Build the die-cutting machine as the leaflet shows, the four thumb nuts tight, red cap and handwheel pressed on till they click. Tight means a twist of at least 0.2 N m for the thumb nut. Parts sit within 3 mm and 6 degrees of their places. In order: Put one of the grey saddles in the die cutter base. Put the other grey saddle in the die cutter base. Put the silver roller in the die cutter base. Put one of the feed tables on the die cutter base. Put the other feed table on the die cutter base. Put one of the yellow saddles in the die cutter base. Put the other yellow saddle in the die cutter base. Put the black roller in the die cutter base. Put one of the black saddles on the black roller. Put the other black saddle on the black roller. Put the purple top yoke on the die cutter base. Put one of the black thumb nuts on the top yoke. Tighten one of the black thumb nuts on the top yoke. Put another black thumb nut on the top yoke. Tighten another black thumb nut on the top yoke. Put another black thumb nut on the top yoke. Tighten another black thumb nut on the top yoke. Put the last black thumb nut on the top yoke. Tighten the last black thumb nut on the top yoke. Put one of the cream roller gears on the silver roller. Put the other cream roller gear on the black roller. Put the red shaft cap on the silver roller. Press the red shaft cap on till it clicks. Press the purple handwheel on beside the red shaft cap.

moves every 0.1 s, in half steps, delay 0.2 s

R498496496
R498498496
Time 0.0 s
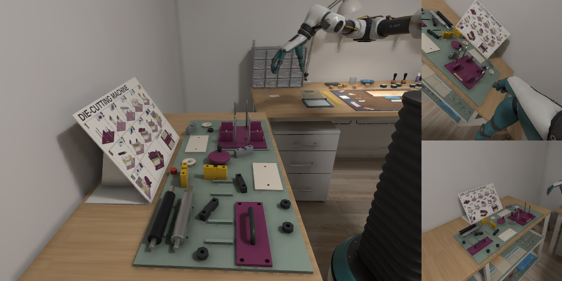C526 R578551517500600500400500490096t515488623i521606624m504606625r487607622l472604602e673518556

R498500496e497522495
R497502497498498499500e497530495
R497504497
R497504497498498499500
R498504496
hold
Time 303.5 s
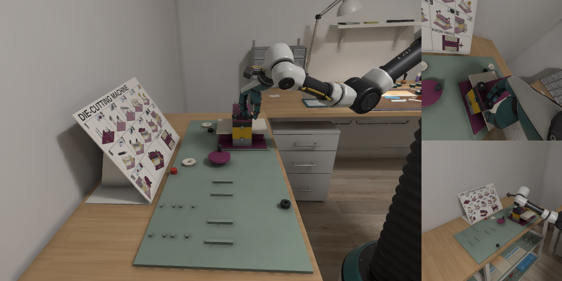C526 R530577460500600500446500584032t513524624i523570625m506571625r490541558l478540553e617560449

R503490500t501501500m500499500l500500502
R503482500r500500502
R503470500r500500502l500500502
R504464498r500500502
R503466500r500500502l500500502
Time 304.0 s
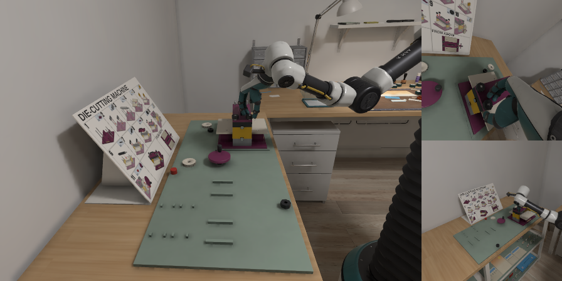C526 R530574460501600500446501584030t514524624i524570625m506570625r490540563l478540556e616559449

R503476500r500500502
R503486500l501500501
Rl501500501
hold
Rl500499501
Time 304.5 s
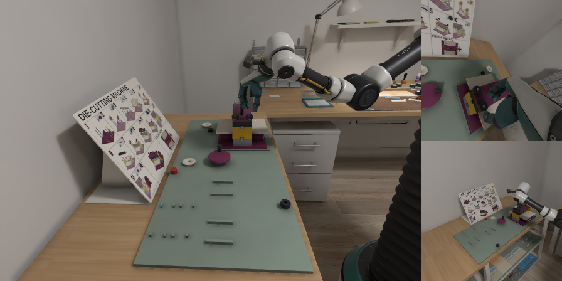C526 R530570460501600500446501584030t514524624i524570625m506570625r490540566l479539559e615557449

hold
hold
hold
R501498498
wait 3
R504486498500496500500t501498500i500502500m500502500
R504476498500490500500
R505466491500482500500
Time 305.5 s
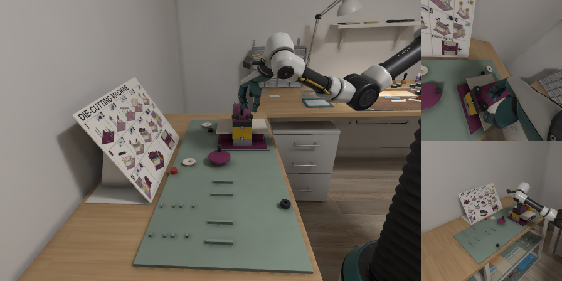C526 R530569460501600500445501583031t515524624i524570625m506570625r490540566l478539560e615557449

R505464481500474500500
R508470465500468500500
R509480453500464500500
R511490445499464502500
R511498442499464502500
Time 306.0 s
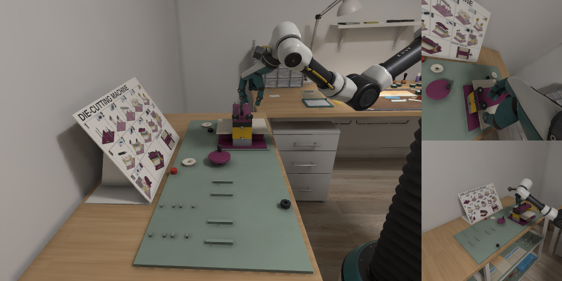C526 R531563453501600500426501567034t515522624i524571625m506572625r490540566l478539560e616557447

R511506442500462500500
R511510442500462500500
R511516442500464500500
R510524439500464500500
R510526439500462500500
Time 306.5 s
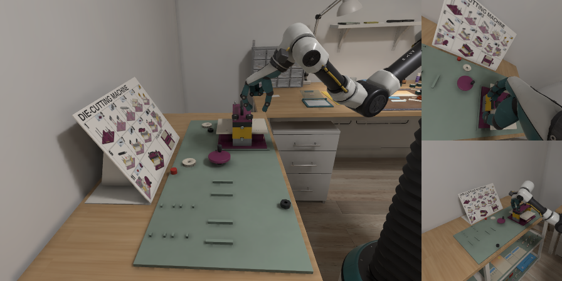C526 R533565438501600500408501539034t515522624i524571625m506572625r490540566l478539560e620562442

R510528439499462502500
R512526440499464502500
R511526442500464500500
R512528440500464500500
R511528442499464502500
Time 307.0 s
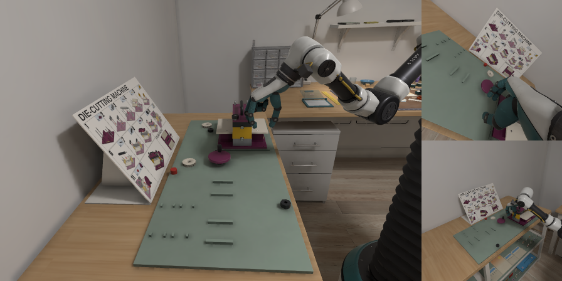C526 R536573422501600501400500506034t515522624i524571625m506572625r490540566l478539560e626566436

R512526440499462502500
R511526442500462500500
R510526439498462499500
R509526441498464499500
R509526441499464502500
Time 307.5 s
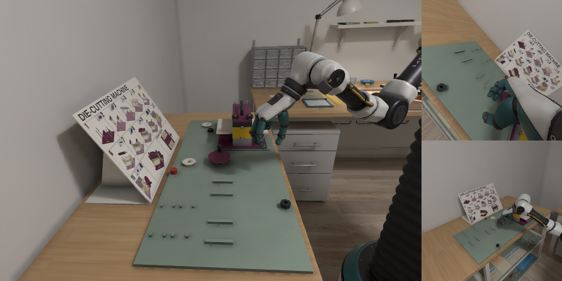C526 R538581407501600500404501472034t515522624i524571625m506572625r490540566l478539560e629568432

R512528440499464502500
R512528440500464500500
R512526440500462500500
R511526442499462502500
R511526442499464502500
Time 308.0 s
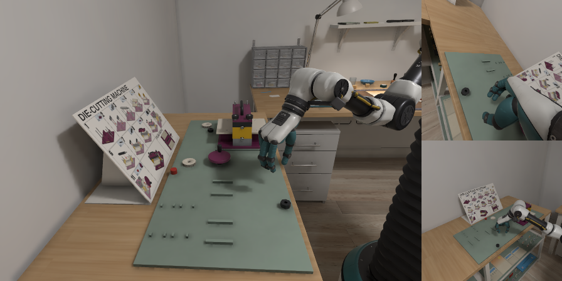C526 R540590391501600501419501441034t515522624i524571625m506572625r490540566l478539560e630566427

R509524443500466500500
R508520452500470500500
R506512467499478502500
R506508479499488502500
R504500488500494500500
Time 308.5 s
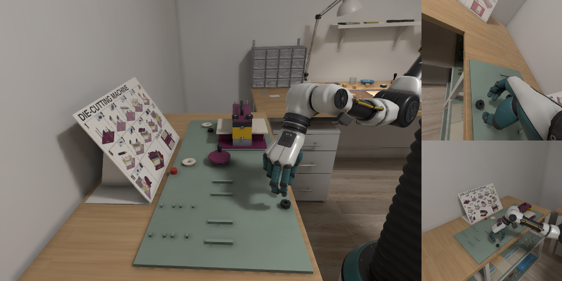C526 R542596378500600501439501421034t515522624i524571625m506572625r490540566l478539560e629562423

hold
hold
hold
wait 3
R503504500
R503514500
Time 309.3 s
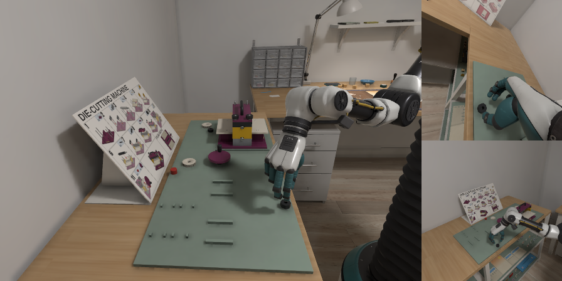C526 R542597377500600501441501419034t515522624i524571625m506572625r490540566l478539560e628562422

R504526501
R504532501
R503530500
R503526500
R503516500
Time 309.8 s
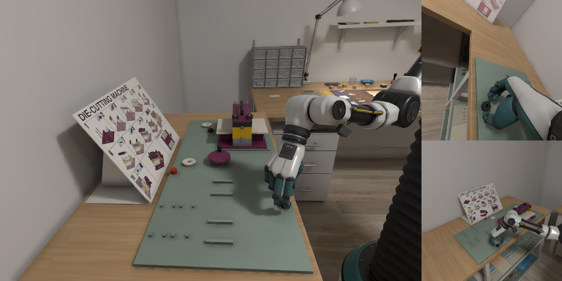C526 R542604377501600501441501419034t515522624i524571625m506572625r490540566l478539560e629563423

R504508498
hold
hold
hold
hold
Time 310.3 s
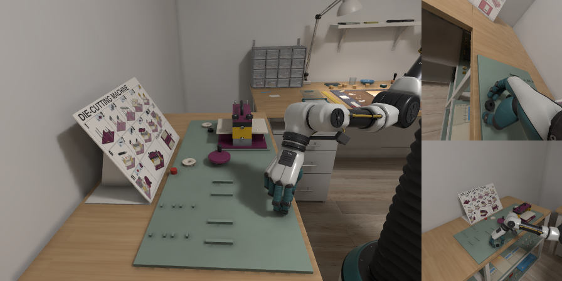C526 R543607377500600501441501419034t515522624i524571625m506572625r490540566l478539560e629563423

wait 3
Rt500506500i500495500m500495500
hold
Rt500505500i500495500m500495500
Rt500505500i500495500m500495500
Ri500495500m500495500
Rt499500500i500495500m501500500
Ri500495500m500501500
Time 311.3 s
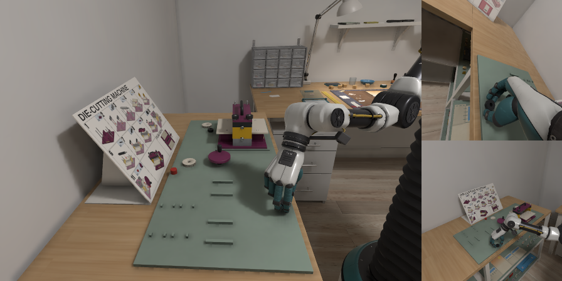C526 R543607377500600501441501419020t516529625i524563625m506565626r490540566l478539560e629563423

Rt500506499i499498500m500497499
Rt502515496i499496498m499493498r500500498l501501498
Rt502515496i499496498r500500497
R503492500t502515495i499494497m500492497r500500497l501501497
R503480500t501515496i499493498r500500497
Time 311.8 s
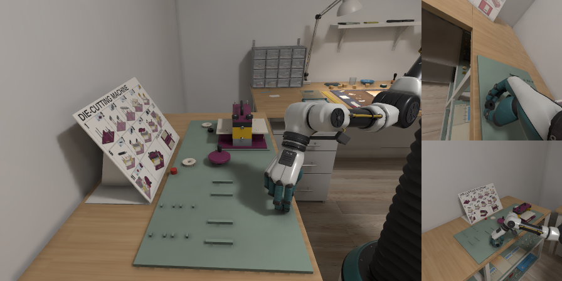C526 R543607377500600501441501419017t516531624i524562625m506564626r490540564l479540558e629563423

R498466506499502502500r500500497l500500498
R493454518500504500500r500500497l500500498
R484456539500506500500m499491497r500500497l500500498
R473466563500510500500
R463480581500514500500r500501497l500501498
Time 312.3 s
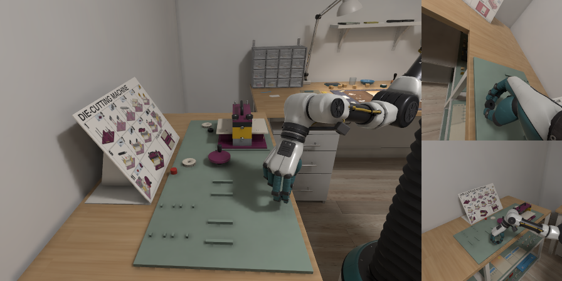C526 R540599381500600500439500421017t516531624i524562625m506564626r490540560l479540554e628563425

R456490593500516500500
R455494597500516500500
R457494599500516500500t500516495r500501499l500501498
R462486595500516500500
R470474594500516500500i499492497m500491496r500501499
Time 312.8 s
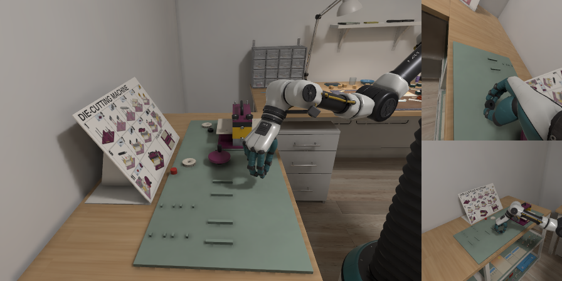C526 R529597405500600500429500430017t516531625i524562625m506564626r490541557l478541552e621562439

R483458591502516501500r499501499
R495444589502516501500t500517494r499501499
R504434585500514500500t500518494i498493498
R504428585500514500500m500491496
R505426583501514498500t501519494i498492498m500490496r500501500
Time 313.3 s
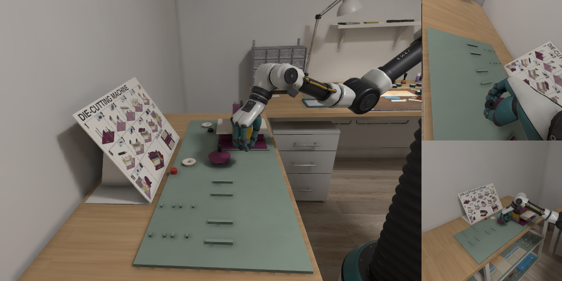C526 R524586429500600500419500441016t515531624i524561625m506564625r490542556l478542551e618561455

R505426583501516498500i498491497m500489496
R505430586500516500500
R505438589500516500500
R503452592500516500500t501515496i499494498m499492497
R500468600500516500500
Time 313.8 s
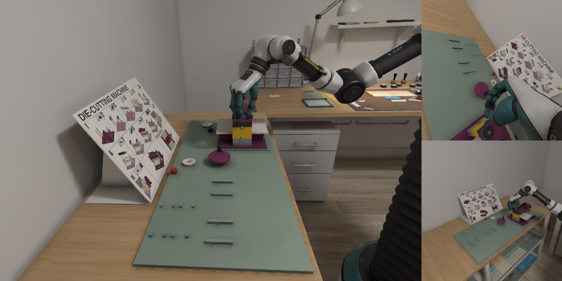C526 R524568452500600500412500453017t515531624i523561625m507564626r490543556l478542551e615556472

R497484603501518498500
R496492607501518498500
R496496607500518500500
R495496609500518500500
R496498604502518501500
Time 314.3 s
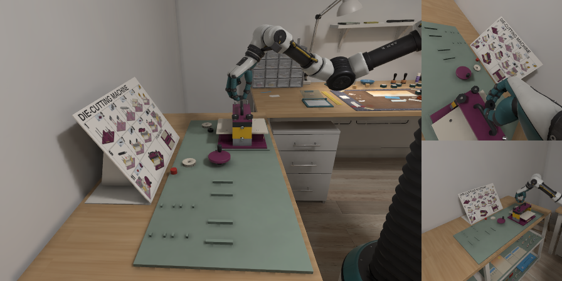C526 R523565480501600500405501468017t515531625i523561625m506564626r490543556l478542551e617549490

R497502593502516501500t500516495i499493498m500491497
R499508571502514501500t500515495
R501514544
R502516520500504500500m500491496
R502512507
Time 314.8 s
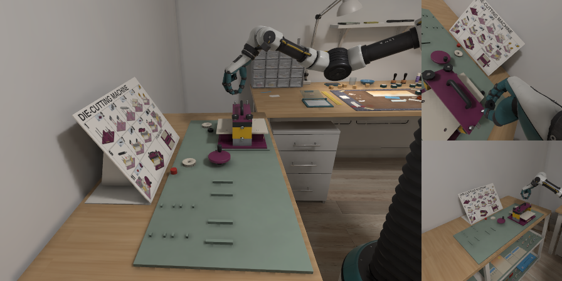C526 R521567502501600500402501480017t515531624i523561625m506564626r490543556l478542551e620543499

R503506500
R504500498502500501500
hold
hold
hold
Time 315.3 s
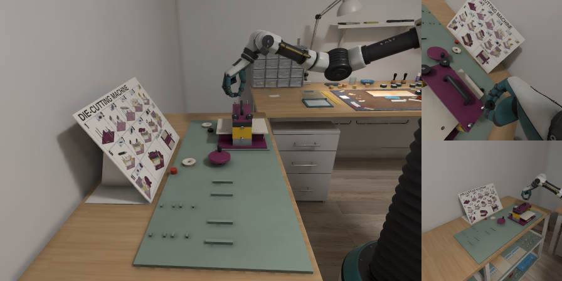C526 R521569503501600501402501481017t515530624i523561625m507564625r490543556l478542551e620544499

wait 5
R504504498500496500500
R504512498502494501500
R504516498502494501500
R504514498502494501500
R504512498
R504508498
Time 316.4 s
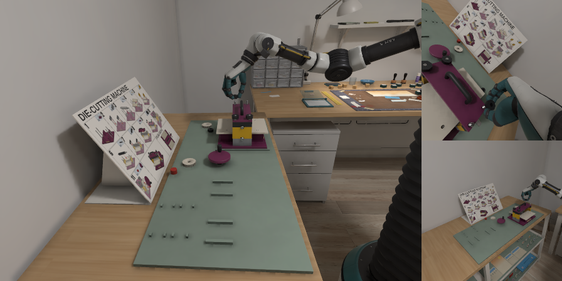C526 R521573503500600502403501477017t515530624i523561625m507564625r490543556l478542551e621545499

R504506498
R504502498
R503500500
hold
hold
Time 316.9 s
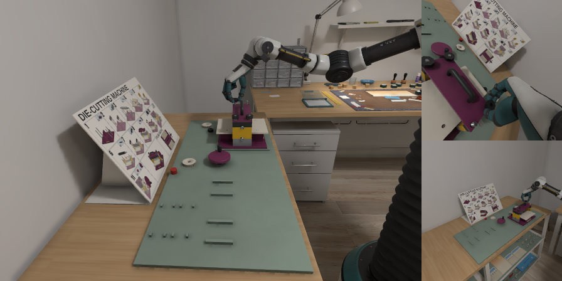C526 R521575503500600502403501476017t515530624i523561625m507564625r490543556l478542551e621546499

hold
R504498498
R504500498
R504502498
R504502498500504500500
R504502498500528500500
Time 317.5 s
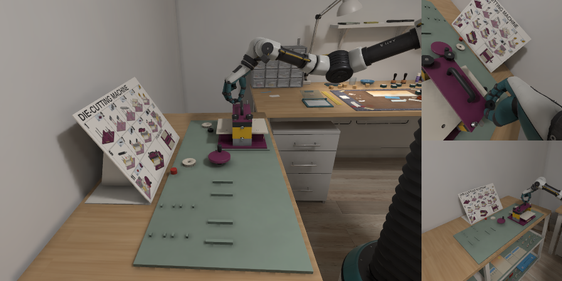C526 R521576503500600502403501476017t515530624i523561625m507564625r490543556l478542551e622546499

R504498498500556500500i500494498
R504498498502570501500t502516495
R504498498502572501500t503518495i499493498m499489496
R504498498502572501500t503520493i498492497m499488495
R504498498500566500500t503520493i498491497m499487495
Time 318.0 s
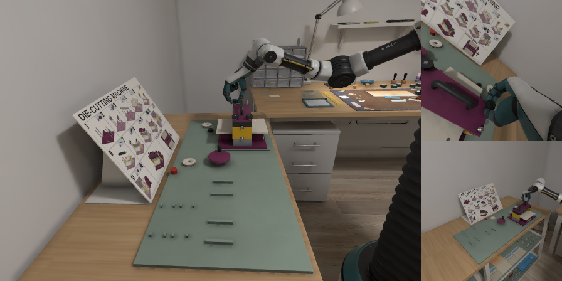C526 R521577503500600502402500522017t515531624i524561625m507565625r490543556l478542551e622552494

R504498498500542500500
hold
R506498499500504500500
hold
R504498498
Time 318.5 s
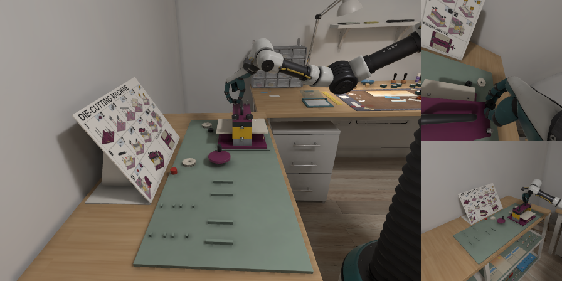C526 R521577503500600502414499552016t515532624i524561625m506564625r490543556l478542551e619554487

Rt501515495i498493497m500490496
Rt500505499i499498499m500497499
Rt500499500i500501500m500501500
Rt500497500i500503500m500503500
Rt500495500i500505500m500504500
Rt500494500i500507500m500505500r500498503l500498504
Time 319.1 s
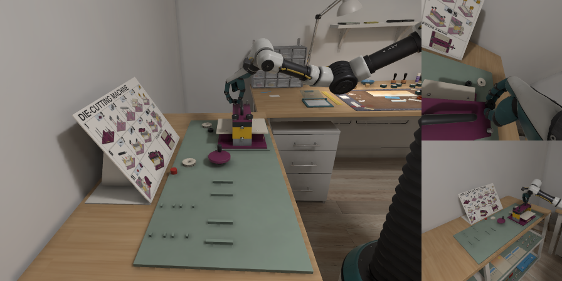C526 R521577503500600502414499552019t515530624i524563625m506566626r490543556l478542551e619554486

Rt500496500m500503500r500499503l500499503
Ri500502500m500500499r500498506l501498506
Rm500498500r500499504l501500503
R502492501499506502500l500500503
R502490504497512500500r500500502l500500502
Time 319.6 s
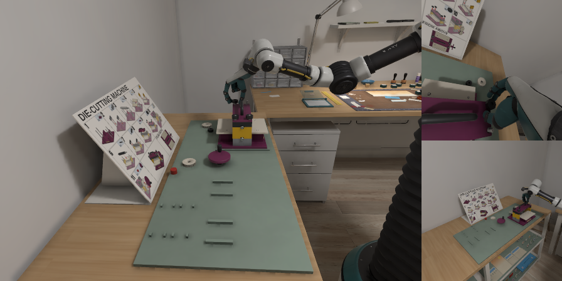C526 R521577503501600501414500552030t515525624i524570625m506570625r490541561l478540556e619554486

R503492503497510500500r500500502
R503494500r500500502
Rr500500502l501500501
hold
R501496498
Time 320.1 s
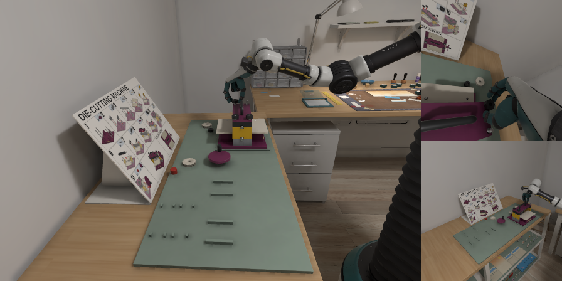C526 R521576503500600500418500557030t515524624i524570625m506569626r490541565l479540559e618553486

R486496499l500499501
R471496497
R467496499
R472496506
R481498518t501507499
R493498528t499509499
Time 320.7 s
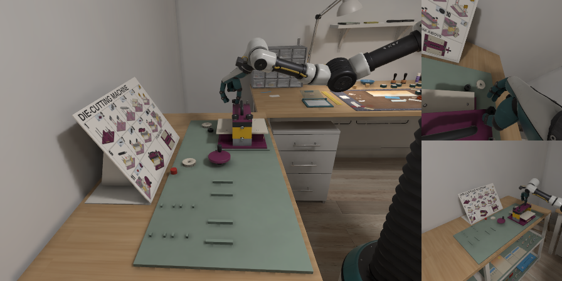C526 R515576503501600499418501557036t515518625i524570625m506569626r490541566l479539560e612547479

R506496533t498510499
R518496532t495509499
R530496524t491505499
R538498510t490498500
R536500493t491493501
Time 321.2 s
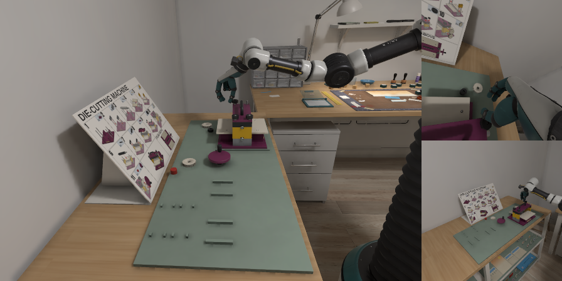C526 R514576509500600499418500557021t521533623i524570625m506569626r490541566l479539560e613547483

R528500481t495489502
R514498470t498490502
R501496467t501492501
R488496473t504495501
R479496481t506498501
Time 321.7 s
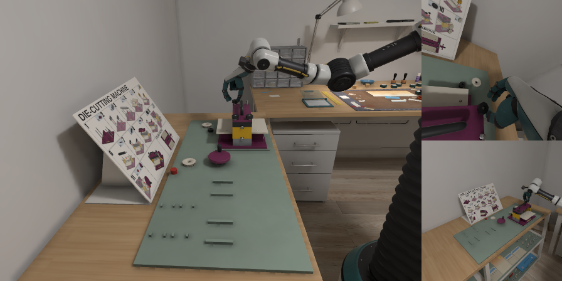C526 R520577506500600500418500557030t508525624i524570625m506569626r490541566l479539560e617552485

R475496493t508501501
R475496506t508505500
R481496518t506508499
R492496527t503510499
R506496531t500510498
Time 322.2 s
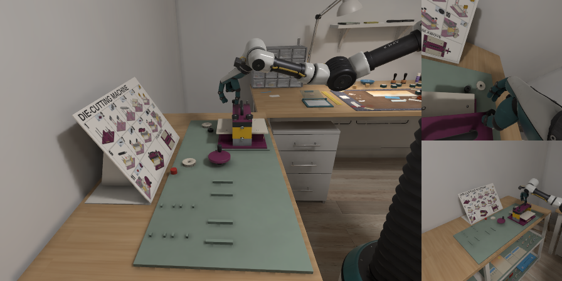C526 R514577504501600499418501557038t517516625i524570625m506569626r490541566l479539560e611546478

R519494531t496509498
R530496524t493506499
R537498514t491500500
R537500496t488494502
R529500483t489488503
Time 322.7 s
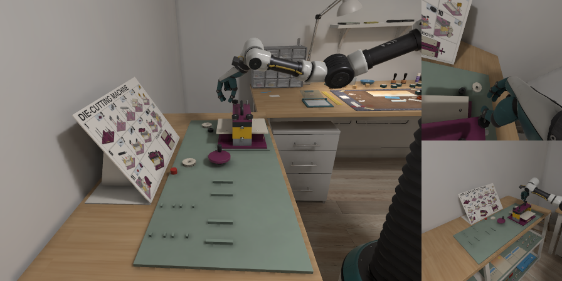C526 R515576509500600500418500557018t523536621i524570625m506569626r490541566l479539560e615548485

R517500470t493485503
R503500464t498485503
R489500468t502488502
R479498478t505493501
R475498493t507498501
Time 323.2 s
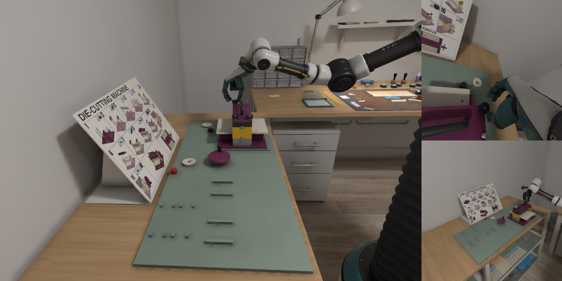C526 R519577505500600500418500557032t507522624i524570625m506569626r490541566l479539560e616551484

R477496507t506502500
R483496517t505507500
R493496525t502510499
R506494531t500512499
R519496531t496514498
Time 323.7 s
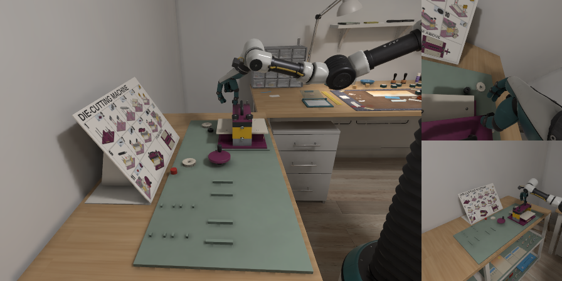C526 R513577505501600499418501557041t518513625i524570625m506569626r490541566l479539560e611546478

R530496524t492511498
R536496519t488511498
R535496508t484509499
R534496499t478505499
R525496492t476501500
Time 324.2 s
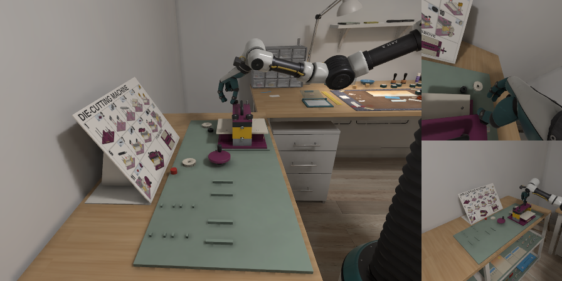C526 R516577507499600499418500557027t532528623i524570625m506569626r490541566l479539560e616550485

R516496487t476495501
R503496487t478490502
R493496492t475488501
R485496503t475490499
R483498515t478492498
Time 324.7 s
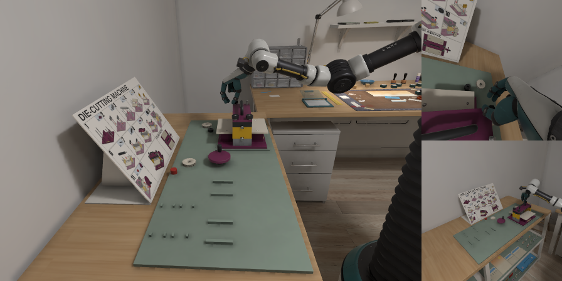C526 R517577503500600499418500557023t521531623i524570625m506569626r490541566l479539560e615551481

R490498525t481496497
R500498536t484500497
R510498542t485504497
R523498544t485508497
R534498538t482511497
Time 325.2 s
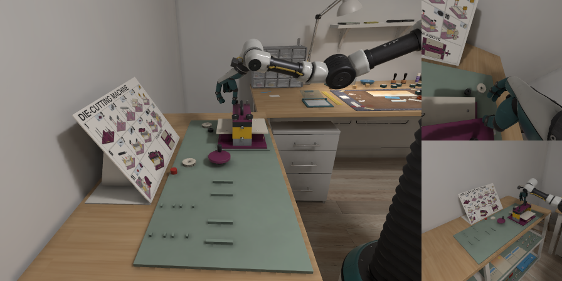C526 R512577504500600498418501557039t514515625i524570625m506569626r490541566l479539560e611545479

R542498531t478513496
R542500518t475513496
R537500512t472515495
R518498494t482521494
R504498470t508503501
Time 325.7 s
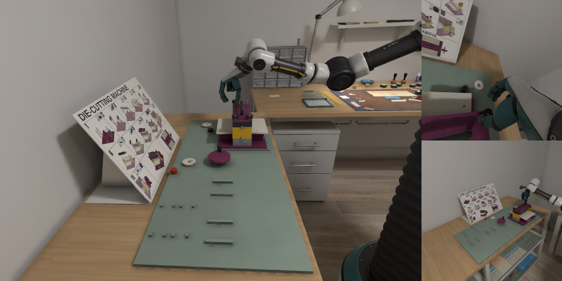C526 R519577508500600500419500558035t504519624i524570625m506569626r490541566l479539560e617551487

R505496465t515496503
R512494476t515494503
R512494489t510496502
Rt508498501
R506496502t503499501
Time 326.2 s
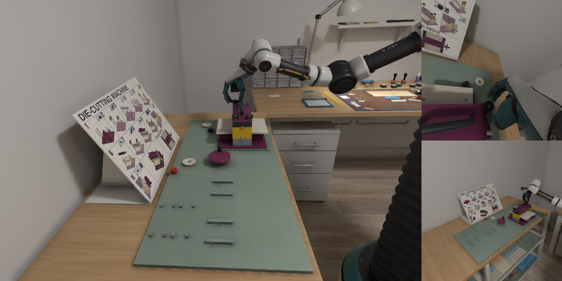C526 R521577503500600500418500557029t511525624i524570625m506569626r490541566l479539560e618553485

Rt501500500
hold
hold
R484494497t499500500
R468494498
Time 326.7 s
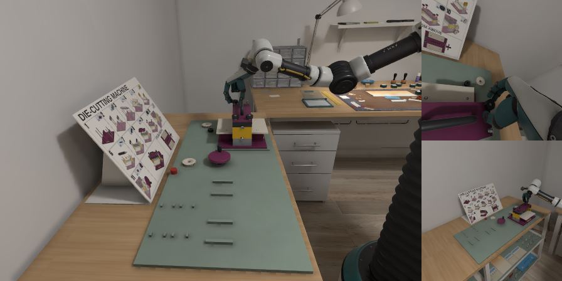C526 R521577503500600500418500557030t516524624i524570625m506569626r490541566l479539560e619553486

R466494501
R474496507t501505500
R483496517t501508499
R493496528t500509499
R505496532t498509498
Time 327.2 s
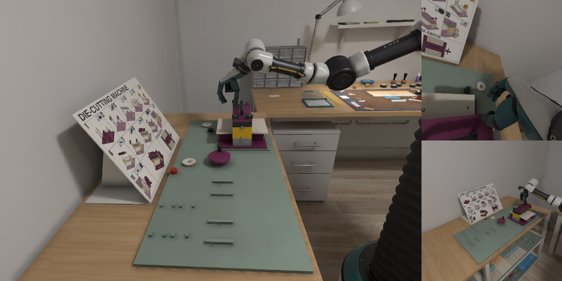C526 R513577504501600499418501557035t517519625i524570625m506569626r490541566l479539560e612547478

R519496531t495507499
R530496524t490506499
R538496513t489500500
R535500495t490493501
R528500481t494490502
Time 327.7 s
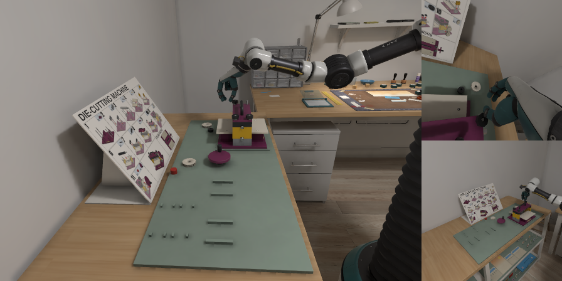C526 R516577510500600500418500557019t516536622i524570625m506569626r490541566l479539560e615548485

R514498470t498490501
R501498467t501492501
R488496470t503494501
R481496479t506497501
R475496493t508501501
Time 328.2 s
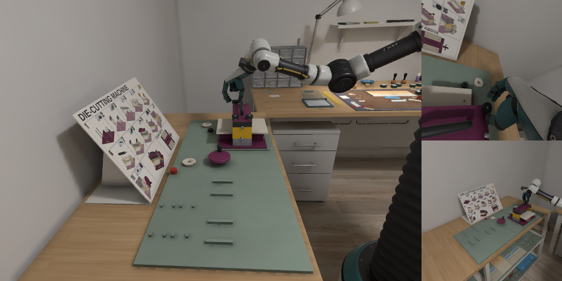C526 R519577504500600500418500557034t507521624i524570625m506569626r490541566l479539560e616552483

R474496507t508504500
R481496518t506508500
R492496527t503510499
R506494531t500511499
R519494531t497510499
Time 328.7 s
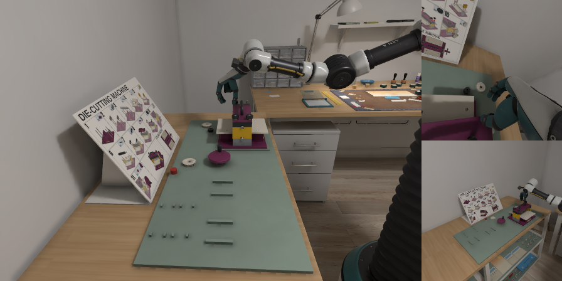C526 R513577505500600499418501557036t520518625i524570625m506569626r490541566l479539560e611546478

R530496524t493508499
R537498514t491501500
R537500499t489494501
R531500484t489488502
R517502470t492485503
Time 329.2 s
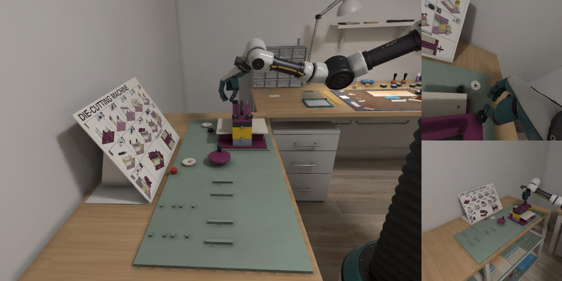C526 R518577510500600500418500557016t517538622i524570625m506569626r490541566l479539560e616550486

R502500463t497484503
R488500467t501487502
R479498478t506492501
R475498493t508498501
R475496506t508503500
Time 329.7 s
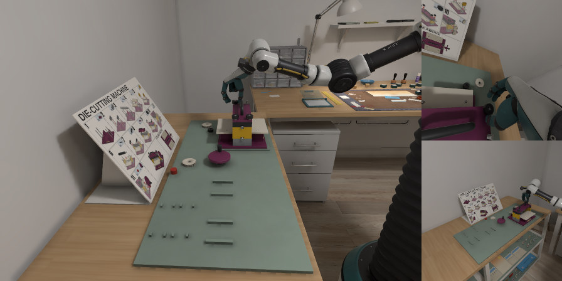C526 R517577503500600500418501557038t507517625i524570625m506569626r490541566l479539560e615551482

R483496517t506507500
R494494526t503510499
R506494531t500512499
R519496531t496513498
R530496524t493510499
